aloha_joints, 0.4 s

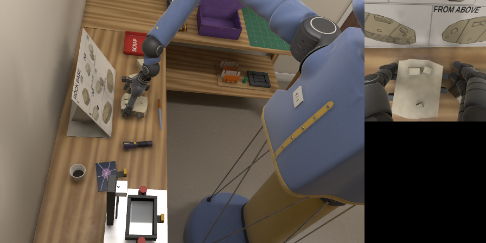R joints 85 64 -122 113 -43 -32 -135, 672 -448 37, 34 -7 -94, -10 -99 3, 131, tips 0 -78 177, 15 77 179, -15 74 179. Torso joints 850. Base. Camera 722 578 1290, -20 -58 -79, -98 9 18
[1.490, 1.112, -2.130, 1.964, -0.757, -0.558, -2.354, 0.86, 0.000, -0.078, 0.177, 0.015, 0.077, 0.179, -0.015, 0.074, 0.179, 0.850, 0.000, 0.000, 0.000]

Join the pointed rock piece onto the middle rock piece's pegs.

[1.527, 1.133, -2.114, 1.990, -0.819, -0.535, -2.346, 0.88, 0.000, -0.079, 0.177, 0.015, 0.077, 0.178, -0.015, 0.077, 0.178, 0.850, 0.000, 0.000, 0.000]
